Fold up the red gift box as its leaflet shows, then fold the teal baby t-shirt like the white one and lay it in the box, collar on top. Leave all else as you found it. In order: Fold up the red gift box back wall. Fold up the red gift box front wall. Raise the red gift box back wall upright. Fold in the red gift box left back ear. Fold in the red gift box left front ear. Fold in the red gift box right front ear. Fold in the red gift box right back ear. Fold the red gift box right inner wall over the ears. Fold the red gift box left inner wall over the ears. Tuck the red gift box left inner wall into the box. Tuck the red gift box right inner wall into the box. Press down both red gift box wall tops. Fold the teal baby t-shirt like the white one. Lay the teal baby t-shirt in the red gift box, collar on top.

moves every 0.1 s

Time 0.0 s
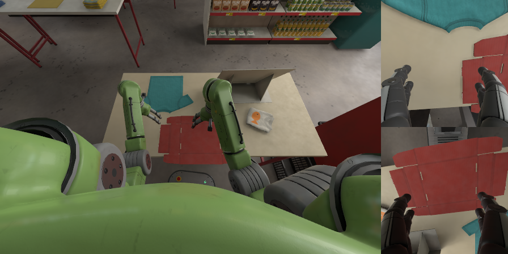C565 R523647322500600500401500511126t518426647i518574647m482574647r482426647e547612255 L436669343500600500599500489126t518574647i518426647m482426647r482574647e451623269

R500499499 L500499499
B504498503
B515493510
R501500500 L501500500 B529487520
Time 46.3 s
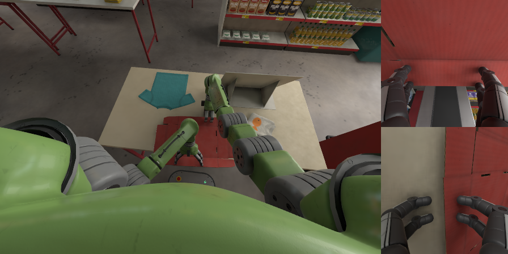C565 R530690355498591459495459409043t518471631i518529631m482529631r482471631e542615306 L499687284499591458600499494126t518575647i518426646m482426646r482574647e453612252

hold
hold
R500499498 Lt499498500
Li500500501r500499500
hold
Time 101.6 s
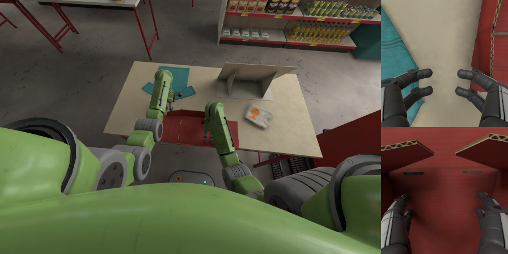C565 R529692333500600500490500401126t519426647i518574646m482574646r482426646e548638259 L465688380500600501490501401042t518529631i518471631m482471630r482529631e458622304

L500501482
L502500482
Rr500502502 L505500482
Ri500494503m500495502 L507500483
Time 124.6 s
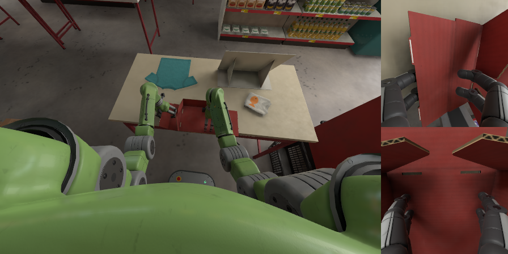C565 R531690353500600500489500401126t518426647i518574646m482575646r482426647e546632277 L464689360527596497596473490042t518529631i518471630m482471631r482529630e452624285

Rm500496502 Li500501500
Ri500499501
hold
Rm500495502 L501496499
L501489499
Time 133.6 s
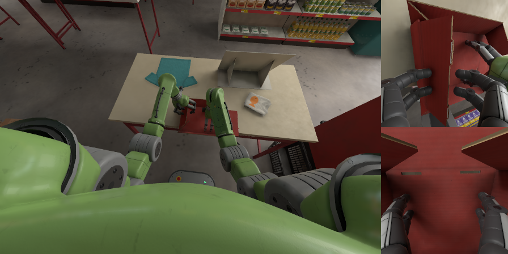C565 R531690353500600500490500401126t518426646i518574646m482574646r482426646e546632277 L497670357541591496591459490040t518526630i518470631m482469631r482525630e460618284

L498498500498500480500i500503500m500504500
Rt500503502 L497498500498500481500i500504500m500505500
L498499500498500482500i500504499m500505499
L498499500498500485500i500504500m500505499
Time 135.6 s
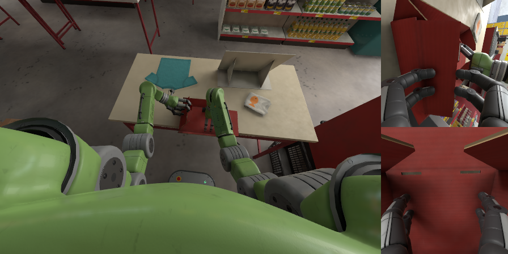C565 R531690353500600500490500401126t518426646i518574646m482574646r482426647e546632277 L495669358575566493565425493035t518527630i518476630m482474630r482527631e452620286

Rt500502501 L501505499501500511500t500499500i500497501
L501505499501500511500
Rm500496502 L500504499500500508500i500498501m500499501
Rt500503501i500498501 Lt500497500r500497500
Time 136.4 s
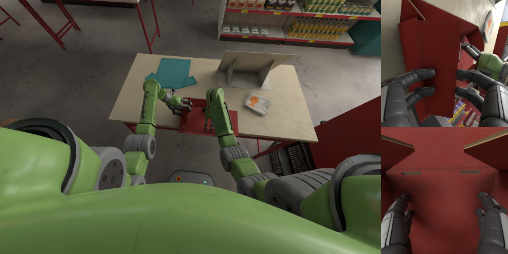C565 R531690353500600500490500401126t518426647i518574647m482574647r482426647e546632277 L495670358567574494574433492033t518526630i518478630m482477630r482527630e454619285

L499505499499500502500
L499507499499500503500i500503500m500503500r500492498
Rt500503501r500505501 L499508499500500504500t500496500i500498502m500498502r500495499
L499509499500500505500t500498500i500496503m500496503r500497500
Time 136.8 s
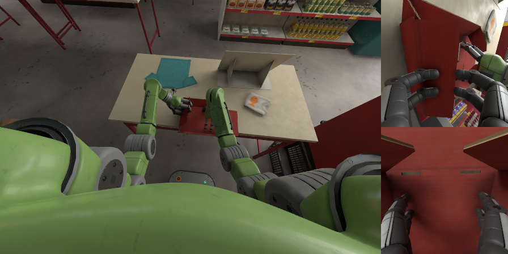C565 R531690353500600500489500401126t518426647i518574647m482574647r482426647e545632278 L495671358564577494576436491026t518525630i518483627m482482627r482525630e454619285

Rm500496501 L499509499500500507500i500494503m500494503r500498500e503504498
Ri500499501 L499509499500500508500t500498499m500493503e503504498
L500510499500500508500t500498499i500494503r500498499e504503498
Rr500504502 L500509499500500508500t500498499r500498499e504501499
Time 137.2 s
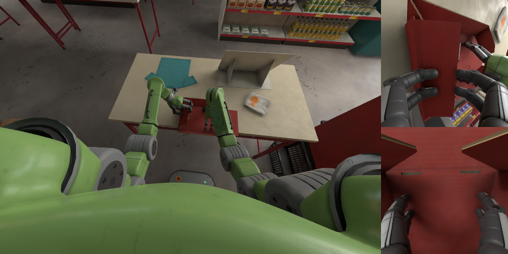C565 R531690353500600500490500401126t518426647i518574647m482574647r482427646e545631278 L495671358556583495582444491029t518526631i518481628m482480627r482526630e455619285

L500508499t500498499i500494503r500499499e503501499
Rm500497501 Lt500498499r500499500e501502499
Rt501503501r500504502
hold
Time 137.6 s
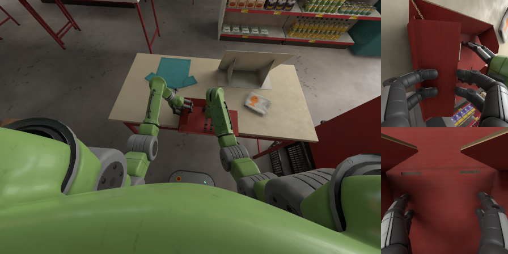C565 R531689353500600500490500401126t519426647i518574647m482573647r482427647e545631278 L495672358553585495584447491030t518527631i518481628m482480627r482527630e456619285

L500506499499500501500t500498499m500494503r500499500
Rr500503501 L500506499500500505500
Rt500502500 L499506499500500508500
L499507499500499511500
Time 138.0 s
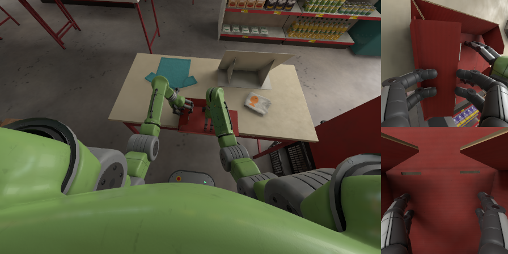C565 R531689353500600500490500401126t519426646i518574647m482573647r482426647e545631278 L495672358546588495588453490031t518527631i518480628m482478628r482527630e457619285

Rm500498501 L500507499501499511500
L500507499501500512500
Ri500500499 L500507499501500512500
Rt499502501 L500508499501500512500
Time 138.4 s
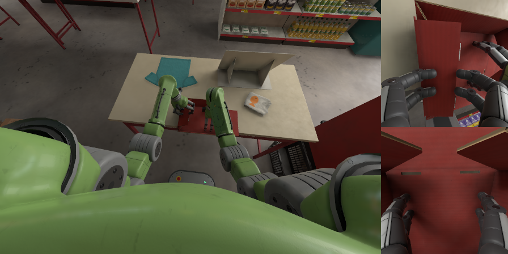C565 R531690353500600500490500401126t519426646i518574647m482574647r482426647e545631278 L494674358531595497594468490032t518527631i518479629m482477628r482527630e459618285

L500508499501500511500
L500507499500500507500
Rt500503502i500500501
hold
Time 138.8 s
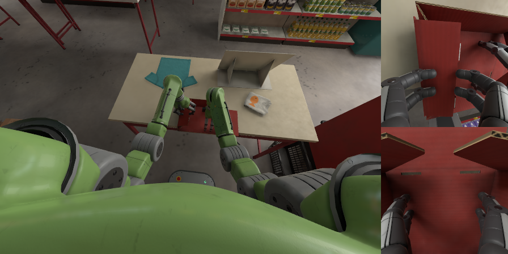C565 R531690353499600500489500401126t518426647i518574646m482574647r482426647e545631277 L495675358524597498597476489032t518526630i518478629m482477628r482526630e461618285

hold
Rr500502501 L498505499499500495500
L497505499498500489500
L495505499498499487500
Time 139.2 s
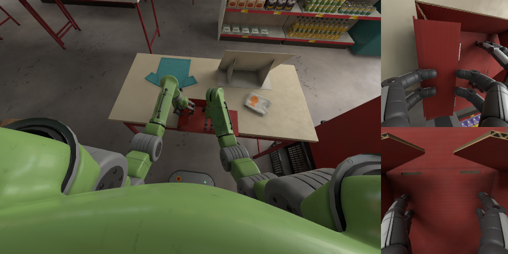C565 R531690353500600500490500401126t518426647i518574647m482574647r482426647e545631278 L494674358533594497594467490032t518527631i518479628m482478628r482527630e460618285

L495505499498499488500
L497506499499500492500
Rt500502500 L499506499499500496500t500500501i500494503m500495503
Li500492504m500494504
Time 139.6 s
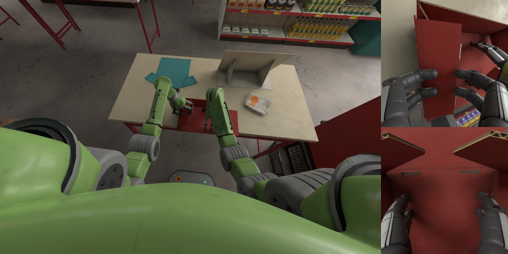C565 R531690353500600500490500401126t518426647i518574647m482574647r482426647e545631278 L494674358541591496591459490029t518525631i518480628m482479627r482526630e458619285

Li500491504m500493505
Li500490505m500492506
Rm500498501 L500500500500500500500i500489505m500491506
Rr500502501 Li500489505m500490506
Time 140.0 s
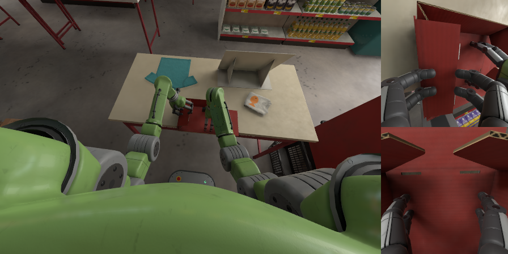C565 R531690353500600500490500401126t518426646i518574647m482574647r482426647e545631278 L494673358541591497591459490034t518525631i518475630m482477630r482526630e458618285

Lt500500499i500490504m500490505
Rm500499501 Lm500491504
Rt501503501 Li500493503m500491504
Lt500498500i500496502m500495503r500499500
L499506499t500495501i500506501m500504501r500495501
Rt500503502i500499500 L498507498499501500500t500495500i500510500m500505500r500495500
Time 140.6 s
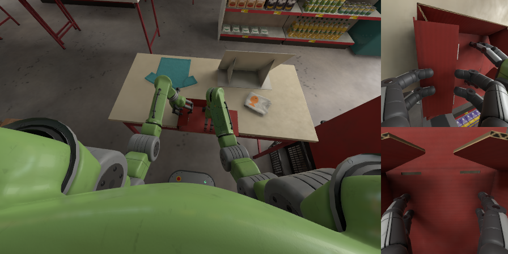C565 R531690353500600500490500401126t519426646i518574647m482574647r482426647e545631278 L494673358541591497591459490033t518523631i518474631m482477631r482525631e458618284

L497507498i500505500m500505500r500495500
Rt500504502 L497506499499500501500t500498500i500505501m500503501r500495500
Ri500499500r500501501 L497505499i500501501m500501501r500495500
Rt500503501 L497505499500500503500t500498500
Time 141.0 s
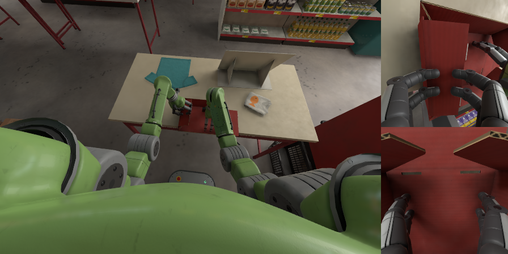C565 R531689353500600500490500401126t519426647i518574646m482574647r482427647e546631277 L492674358540592496591460490019t518520631i518485629m482485629r482519630e458618285

L498505499500500506500t500501500i500500501m500500501r500499500
Rr500501500 L500505499501500510500t500495497i500508497m500508497r500491496
L502504499501500514500t500490494i500515492m500515492r500484491
L503504499502500517500i500513493
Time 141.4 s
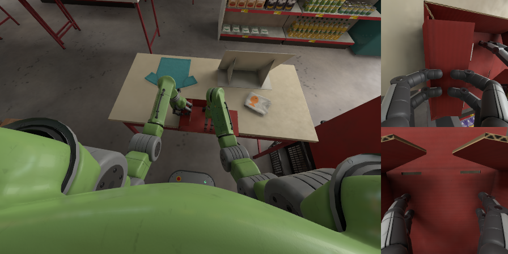C565 R531689353500600500490500401126t519426647i518574646m482574647r482427647e546632277 L492676358529596497595471490007t518514627i518491627m482491627r482510627e460618285

Rt500502501 L503503499502500518500t500502504i500492504m500492504r500506504
Ri500499501m500498500 L502503499502500518500t500507506r500510506
L502503499501500514500t500508507r500512507
Rr500501500 L501500500500500498500t500508506r500511505
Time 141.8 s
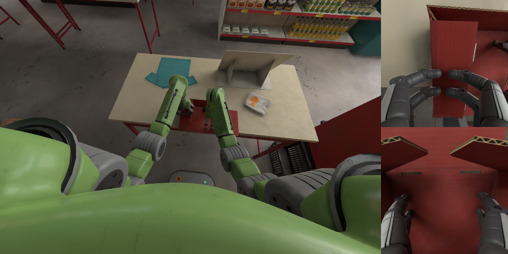C565 R532690353500600500490500401126t519426647i518574646m482574646r482426647e546632277 L492676358507600499599493489012t518513628i518485630m482485630r482511628e464616286

Rr500501500 Lt500508505r500511505
Rt499502500m500498501 Lt500507504r500510504
Lt500506504
L502503499
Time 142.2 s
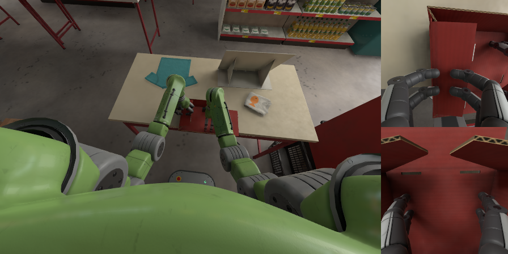C565 R532690353500600500490500401126t518426646i518574646m482574646r482426646e546631277 L492675358513599499599487489017t518517631i518484631m482484631r482518630e463617285

Lt500507503i500498500m500498500r500508503
Rr500501501 L499503499t500514503i500492500m500492500r500514503
L496503499499500502500t500518502i500490500m500490500r500517502
L494504499500500504500t500517501r500516501
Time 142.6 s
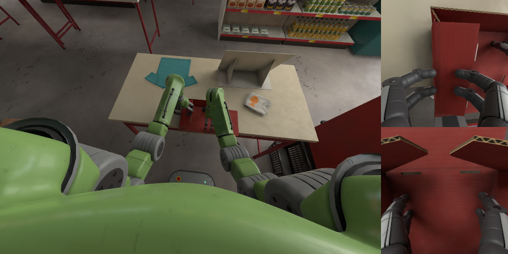C565 R532690353500600500490500401126t518425646i518574646m482574646r482426646e546631277 L490675358512599499599488489036t518528631i518476631m482476631r482528631e463617285

Rt500503501 L493504499500500505500t500512501r500512501
L493505499500500506500t500504503i500504498m500504498r500495499
L493505499500500508500t500492500i500514494m500514494r500481494
Ri500498501 L494506499501500509500t500483497i500521490m500521490r500471488
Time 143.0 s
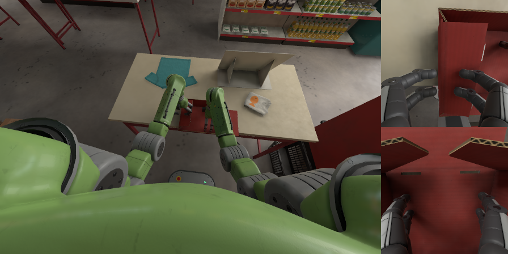C565 R531690353500600500490500401126t518426646i518574646m482574646r482426647e545631277 L487676359504600500599496489031t518529631i518482627m482482627r482521628e463616285

Rt500503502m500498502 L495507499500500508500t500484495i500517491m500517491
L497507499500500507500t500501501i500488505m500488505r500510505
L498508499r500518509
L498507499500500504500t500508504
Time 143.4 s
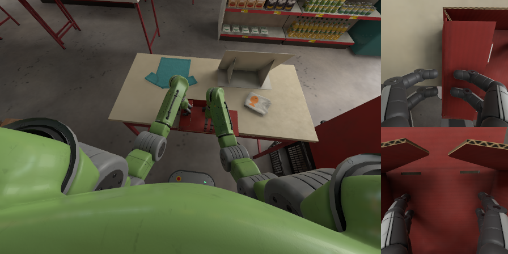C565 R531689353500600500490500401126t518426647i518574647m482574647r482426647e546631278 L485677359498600501599502489029t518523628i518478629m482478629r482520628e464617286

Lt500507504
Rm500498500 Lt500507505i500497501r500507503
Lt500507505r500507503
Lt500506505r500507503
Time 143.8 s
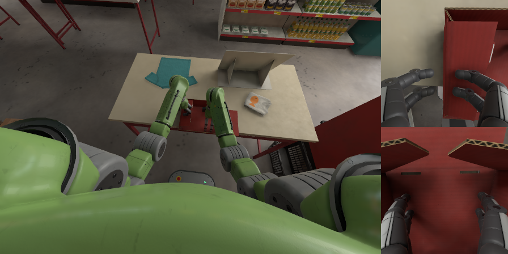C565 R531690353500600500490500401126t518426647i518574647m482574647r482426647e546631278 L485676359497600501599503489035t518525629i518474631m482474630r482523629e464617286

Ri500499501 L503507498499499501500t500512504i500495500m500494500r500513503
L505507498499499500500t500514504i500494500r500515502
Rt500503501 L508507498498500500500t500515504r500516503
L509507498t500514504r500515503
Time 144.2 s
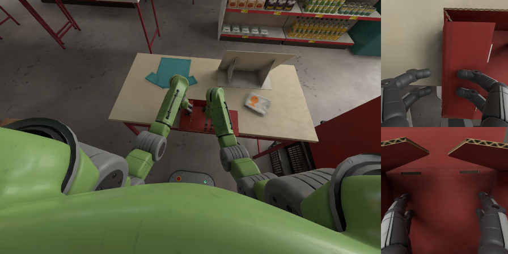C565 R532690353500600500490500401126t519426647i518574647m482574647r482426647e546631278 L487676359498600500599502490045t518530629i518469631m482469630r482531629e464617286

Ri500499500 L509507497499500501500r500513503
L509509497t500511503
L508511497499500502500t500509503r500510504
L507512497499501504500t500508503
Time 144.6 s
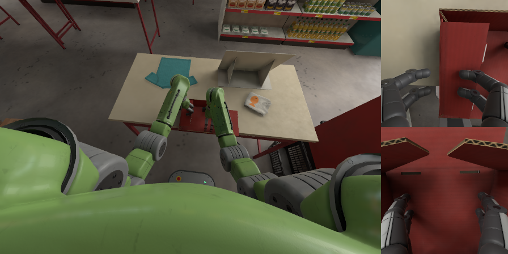C565 R532690353500600500490500401126t519425647i518574647m482574647r482426647e546631278 L488676359499600501599501490048t518532628i518468631m482468630r482532628e465616286

L506514497499500505500r500511505
L505516497499500505500t500507504r500511506
Rr500502500 L504518497499500505500
L504520497499500506500t500507505r500513507
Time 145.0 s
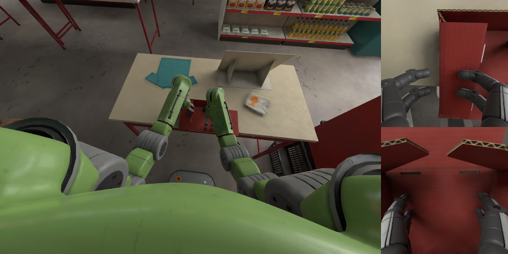C565 R532690354500600500490500401126t519425647i518573647m482573647r482425646e546631279 L489676360497600501599503489047t518530628i518468631m482468630r482530628e466616287

Rm500499500r500503501
R501512496t499503501i500501500 Lt500507505r500514508
R501513497 Lr500515508
Rm500500501 Lr500516509
Rm500500501 Lt500507505r500517509
Lr500518509
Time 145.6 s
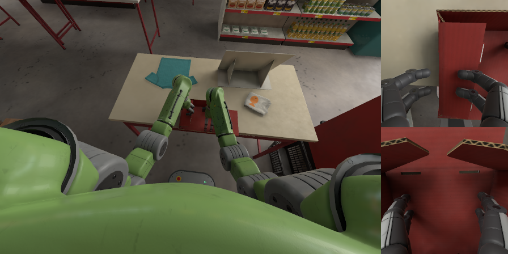C565 R532690354500600500490500401126t518425647i518573647m482574647r482426646e546631279 L489676360497600502599504489045t518529628i518468631m482468630r482529628e466616288

L502517497r500519509
L501514497499499504500
Rt500503501 L502511498499500503500
Ri500501500 L502509498499500502500r500519508
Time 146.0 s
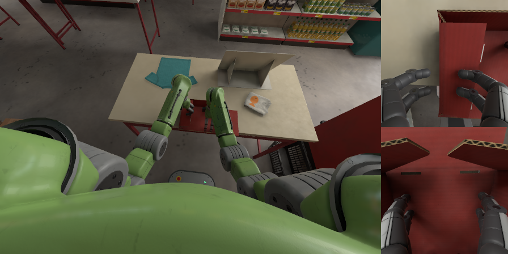C565 R532690353500600500490500401126t518426647i518574647m482574647r482426647e546631278 L488676359497600501599503489047t518531630i518468631m482468630r482530630e466616287

Rm500499500 L502509498t501506503r500519507
R502512495m500499500r500502501 L503509497
Lt500505501r500519506
Ri500500499 Lt500504501
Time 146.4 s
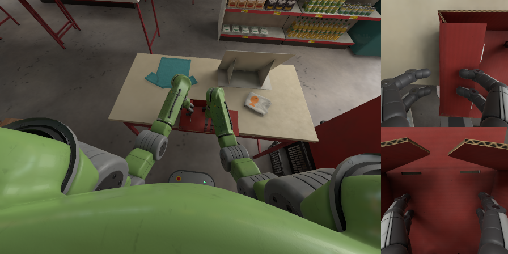C565 R532690353500600500490500401126t518426647i518575647m482575646r482427647e546631278 L488675359497600501599503489049t519533631i518468631m482468630r482531631e466616286

Rt500502500 Lt500505504i500498503m500498503r500522507
R501511495 L503507498t500509511i500493509m500492510r500525511
Ri500499500r500501501 L502505498t500514514i500493509m500492510r500529512
R501512495 L501505498i500495507r500527511
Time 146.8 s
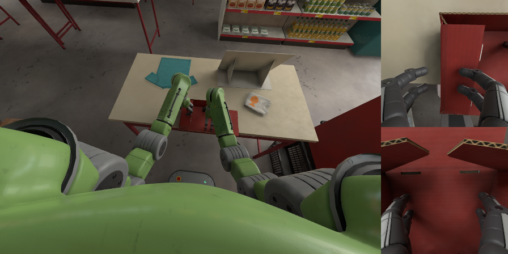C565 R532690353500600500490500401126t518426646i518574646m482574646r482426647e546632278 L488673360497600501599503489058t519534639i518461639m482460640r482534639e465615287

Rt500502501m500499501 L502507497
Ri500500501 L503509497t500512502r500524504
L504509497t500513500r500524502
Rt500502501m500498501 Lt500510498r500525501
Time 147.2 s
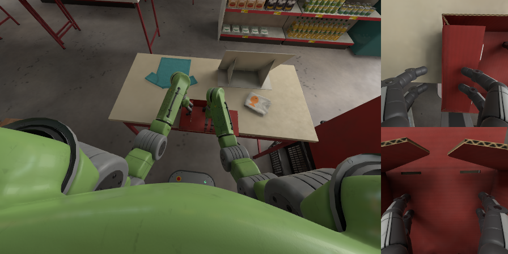C565 R532690353500600500490500401126t519426646i518575646m482575646r482426647e546632278 L487672359497600501599503489064t519540641i518460641m482460641r482537642e465614286

Ri500499501 Lt500506497
L504509497t500501497r500526501
Lt500499498r500527501
Lt500499504i500498503m500498503r500531502
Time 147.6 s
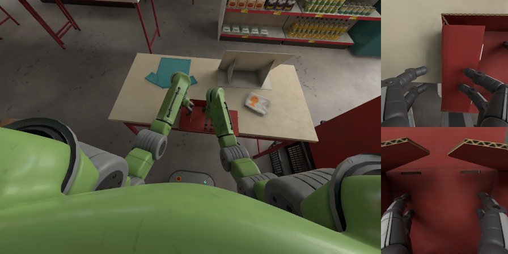C565 R532690353500600500490500401126t519426646i518575647m482574647r482426647e546632277 L487672359496600500599504489066t519542638i518460641m482460641r482536642e465614286

L501507498t500503508i500495505m500495506r500534503
Rt500502501r500501500 L499504498m500496505
L497504498t500502505
Ri500499500 L497505498t500506502i500502501m500502501r500517501
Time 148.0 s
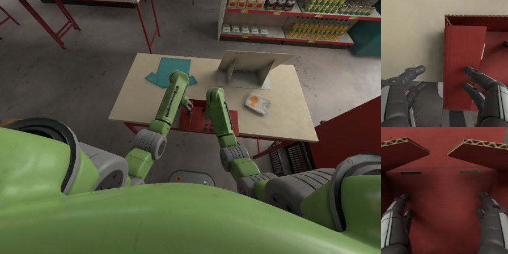C565 R532690353500600500490500401126t519426647i518574647m482574647r482426647e546631278 L485671359497600500599503489075t519545647i518455646m482455646r482546647e465614286

Rt500503502 L497506498t500497500i500514499m500514499r500490500
R502511495i500498501 L496506499t500487499i500525497m500525497r500474497
Ri500498501m500497501 L494506499t500483498i500525495m500525495r500470495
Rt500503501 L493506500t500502500i500488501m500488501r500506500
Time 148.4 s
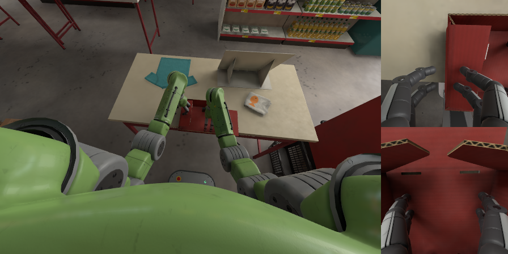C565 R531689353500600501490501401126t518426647i518575646m482574646r482426647e545632277 L483672359496600500599504489041t519535646i518478643m482478643r482523644e463614286

L493505500t500509501
L493505499t500513501
Ri500498501 L494507499t500510501
L495508499t500508501r500507501
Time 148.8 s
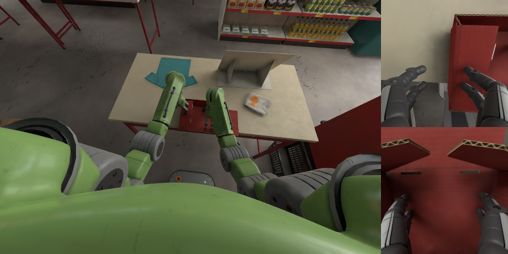C565 R531690353500600500490500401126t518426647i518574646m482574646r482426647e546632277 L481672360496600501599504489074t518545646i518456646m482456647r482543646e463615285

Rt500502501 Lr500506501
L499508499
Lt500503500
Rt500502500 Lt500502500
Lr500504501
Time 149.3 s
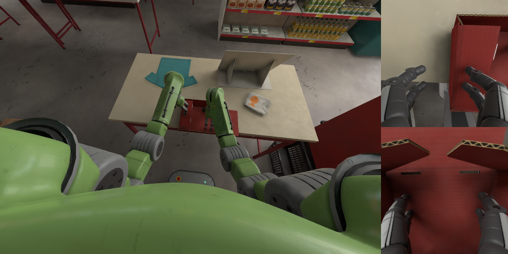C565 R532690353500600500490500401126t518426647i518574647m482574646r482426646e546631278 L480672360497600501599503489076t518548647i518455646m482455647r482545646e462615285

L504508498499500499500t500501500
Ri500498501 L508508498498500495500
L511508498498500491500t500501500e497505499
L512508498498499488500e496506498
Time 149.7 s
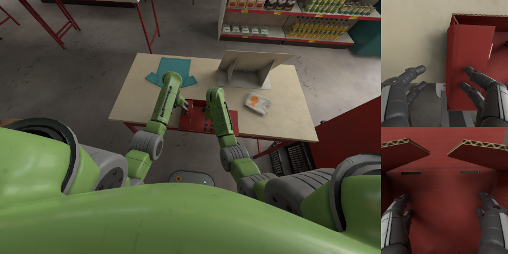C565 R532689353500600500490500401126t518426646i518574647m482574646r482426646e546631277 L482672359505600499599495489075t518546647i518455646m482455647r482540646e462615285

Rt500502501e501504495 L512510497498499485500r500511500e493508497
L511511497498500483500t500500501r500513501
Ri500497501 L509512498498500482500t500498500r500515501
L507512498498500481500r500514501
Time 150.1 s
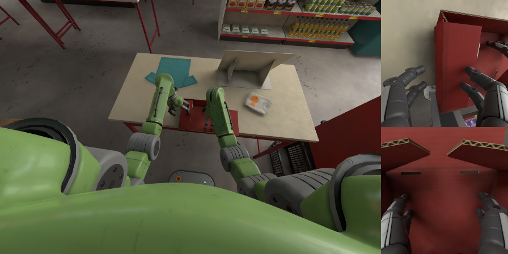C565 R532689353500600500490500401126t518426646i518574647m482574646r482426646e546631277 L487674359529596496595471490076t518547647i518455646m482455647r482543646e458617285

L505513499498499481500r500512501
Rm500497502 L504511499498499482500r500506500
L503508499499500488500r500496500
Lr500492500
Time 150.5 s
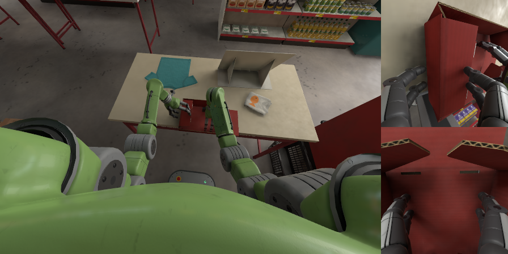C565 R532689353500600500490500401126t518426646i518574646m482574647r482426646e546631277 L488677358551586494585448491073t518545646i518455646m482455647r482553647e455619285

Lr500492500
Rt500503501m500497501
L501502500r500495500
L499503500500500500500
